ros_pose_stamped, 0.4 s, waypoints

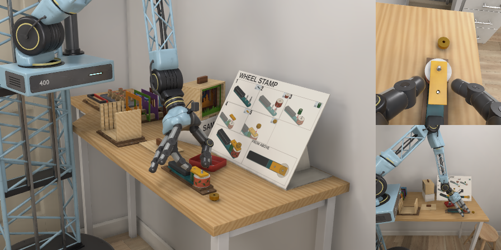R 725 107 70, 64 -18 -75, -21 -98 6, 36, tips 0 -31 176, 30 123 159, 0 29 178, -30 124 157. Base. Camera 1678 -856 609, -68 67 -30, 70 71 0
pose: {position: {x: 0.7246, y: 0.1067, z: 0.0700}, orientation: {x: 0.930, y: -0.087, z: 0.351, w: 0.065}}
gripper: {position: 0.0363}
thumb: {thumb_x: 0.0000, thumb_y: -0.0310, thumb_z: 0.1759}
index: {index_x: 0.0303, index_y: 0.1229, index_z: 0.1587}
middle: {middle_x: 0.0000, middle_y: 0.0286, middle_z: 0.1780}
ring: {ring_x: -0.0303, ring_y: 0.1243, ring_z: 0.1570}
base: {forward: 0.0000, left: 0.0000, turn_left: 0.000}

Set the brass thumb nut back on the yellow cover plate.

pose: {position: {x: 0.7475, y: 0.1059, z: 0.1018}, orientation: {x: 0.933, y: 0.214, z: 0.254, w: 0.138}}
gripper: {position: 0.0369}
thumb: {thumb_x: 0.0000, thumb_y: -0.0306, thumb_z: 0.1759}
index: {index_x: 0.0303, index_y: 0.1251, index_z: 0.1566}
middle: {middle_x: 0.0000, middle_y: 0.0286, middle_z: 0.1779}
ring: {ring_x: -0.0303, ring_y: 0.1237, ring_z: 0.1576}
base: {forward: 0.0006, left: 0.0000, turn_left: -0.001}
